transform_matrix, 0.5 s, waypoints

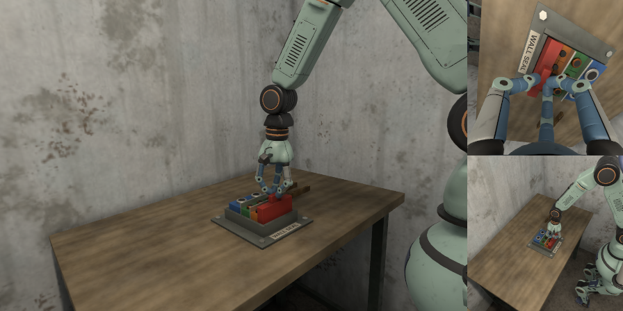R 387 96 109, 6 4 -100, 100 -8 5, 6, tips 0 -16 145, 7 6 142, -2 7 145. Base. Camera -130 624 397, 77 -59 -24, -62 -78 -6
matrix: 0.075 0.996 0.056 0.387 0.996 -0.078 0.044 0.096 0.048 0.052 -0.997 0.109; gripper: 0.006; thumb: 0.000 -0.016 0.145; index: 0.007 0.006 0.142; middle: -0.002 0.007 0.145
base: 0.000 0.000 0.000

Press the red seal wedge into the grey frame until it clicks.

matrix: 0.075 0.996 0.055 0.387 0.996 -0.077 0.043 0.095 0.047 0.051 -0.998 0.097; gripper: 0.045; thumb: 0.000 0.020 0.118; index: -0.028 -0.016 0.103; middle: 0.034 -0.020 0.096
